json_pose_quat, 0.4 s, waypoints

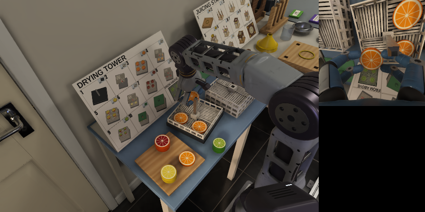R 707 -118 881, 3 -19 -98, -3 98 -19, 41, tips 19 -30 132, 18 27 130, -18 27 130, -18 -28 131. Camera 301 393 1538, 52 -44 -73, -71 -70 -9
{"arm": {"position": [0.707, -0.118, 0.881], "rotation": [0.014, -0.019, 0.995, -0.094], "gripper": 0.041, "thumb": [0.019, -0.030, 0.132], "index": [0.018, 0.027, 0.130], "middle": [-0.018, 0.027, 0.130], "ring": [-0.018, -0.028, 0.131]}}

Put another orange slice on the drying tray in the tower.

{"arm": {"position": [0.707, -0.117, 0.849], "rotation": [0.017, -0.018, 0.995, -0.095], "gripper": 0.027, "thumb": [0.019, -0.029, 0.131], "index": [0.018, 0.023, 0.128], "middle": [-0.018, 0.022, 0.128], "ring": [-0.018, -0.021, 0.129]}}
